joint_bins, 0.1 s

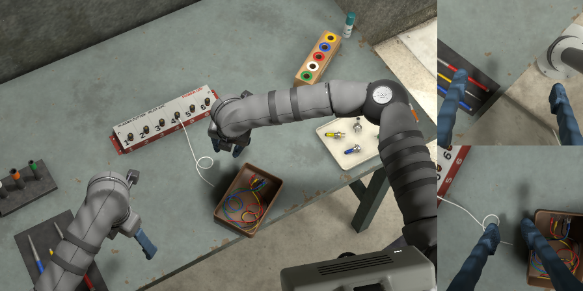R joints 98 19 -112 86 112 -83 134, 612 -82 114, 19 -6 -98, -68 -73 -9, 33. L joints 66 52 -56 115 134 -137 53, 471 255 189, 2 -3 -100, -84 -55 0, 124. Camera -113 305 1624, 43 -21 -88, -45 -89 0

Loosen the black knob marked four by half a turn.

124 118 130 110 121 129 114 68 128 128 128 128 128 128 128 255
